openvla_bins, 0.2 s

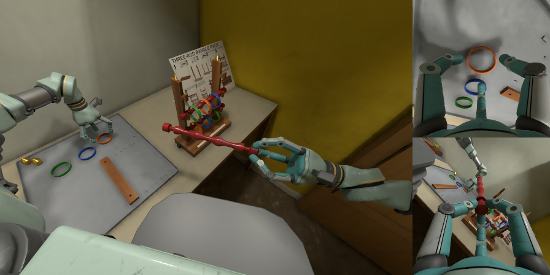R 126 37 374, -94 -29 17, 34 -85 41, 19, tips 0 -16 146, 14 9 146, -17 10 146. L -498 -20 693, 0 67 74, 94 -24 22, 74, tips 0 45 147, 39 -22 147, -39 -22 146. Base. Head 12 48. Camera 553, 0 -67 -75

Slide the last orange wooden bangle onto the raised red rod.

128 128 128 126 129 127 7 128 128 128 128 128 128 128 128 128 129 135 136 129 127 127 134 128 128 128 128 128 128 128 128 128 128 128 128 128 128
